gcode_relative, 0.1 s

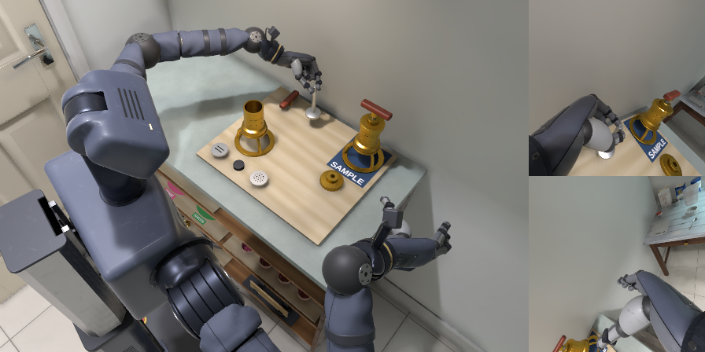R 456 -331 352, 75 56 -36, 51 -83 -22, 96, tips 15 -12 123, 21 106 124, 4 106 125, -13 107 122, -28 104 102. L 675 184 165, -8 -82 -57, -99 10 0, 0, tips 14 -37 124, 16 -58 125, 7 -44 65, -10 -41 57, -21 -41 52. Base. Camera -1 -492 1030, 35 47 -81, 80 -59 0

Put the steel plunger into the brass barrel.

T2 G91 G1 X-9.3 Y2.9 Z16.6
